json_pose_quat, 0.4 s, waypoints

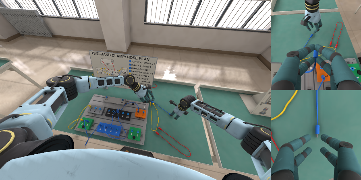R 456 -253 50, 0 2 -100, 83 -56 -1, 21, tips 18 -19 131, 19 19 131, -19 19 131, -19 -19 131. L 460 -33 216, -7 -70 -71, -100 10 0, 0, tips 18 3 132, 19 -8 133, -19 -9 131, -19 8 131. Base. Camera 127 12 766, 58 11 -81, 18 -98 0
{"right": {"position": [0.456, -0.253, 0.050], "rotation": [0.008, -0.882, -0.471, -0.005], "gripper": 0.021, "thumb": [0.018, -0.019, 0.131], "index": [0.019, 0.019, 0.131], "middle": [-0.019, 0.019, 0.131], "ring": [-0.019, -0.019, 0.131]}, "left": {"position": [0.460, -0.033, 0.216], "rotation": [0.283, 0.621, -0.684, 0.257], "gripper": 0.000, "thumb": [0.018, 0.003, 0.132], "index": [0.019, -0.008, 0.133], "middle": [-0.019, -0.009, 0.131], "ring": [-0.019, 0.008, 0.131]}, "base": [0.000, 0.000, 0.000]}

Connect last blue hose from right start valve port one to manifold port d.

{"right": {"position": [0.456, -0.260, 0.038], "rotation": [0.003, -0.884, -0.467, 0.001], "middle": [-0.019, 0.018, 0.131]}, "left": {"rotation": [0.284, 0.621, -0.684, 0.258], "thumb": [0.018, -0.005, 0.128], "index": [0.019, 0.005, 0.127], "middle": [-0.019, 0.000, 0.127], "ring": [-0.019, -0.001, 0.127]}}
